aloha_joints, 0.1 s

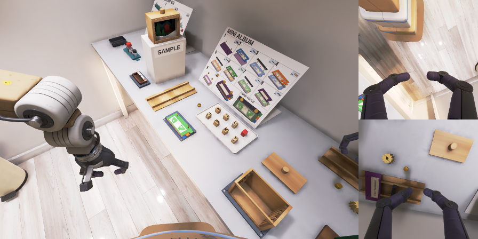R joints 115 78 -126 88 -79 6 56, 306 -567 130, 0 2 -100, 74 67 1, 22, tips 0 -20 147, 0 19 147. L joints 97 27 -113 123 -69 -6 98, 298 200 97, 0 0 -100, -8 100 0, 32, tips 0 24 130, 0 -24 131. Torso joints 600. Base. Camera 93 -6 604, 63 -3 -77, -5 -100 0
[1.697, 0.472, -1.980, 2.147, -1.209, -0.103, 1.716, 0.25, 0.000, 0.024, 0.130, 0.000, -0.024, 0.131, 2.009, 1.356, -2.195, 1.528, -1.371, 0.113, 0.985, 0.17, 0.000, -0.020, 0.147, 0.000, 0.019, 0.147, 0.600, 0.000, 0.000, 0.000]

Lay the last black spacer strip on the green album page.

[1.697, 0.472, -1.981, 2.147, -1.209, -0.103, 1.716, 0.25, 0.000, 0.025, 0.131, 0.000, -0.024, 0.130, 1.973, 1.349, -2.204, 1.283, -1.360, 0.148, 0.869, 0.17, 0.000, -0.020, 0.147, 0.000, 0.019, 0.147, 0.600, 0.000, 0.000, 0.000]
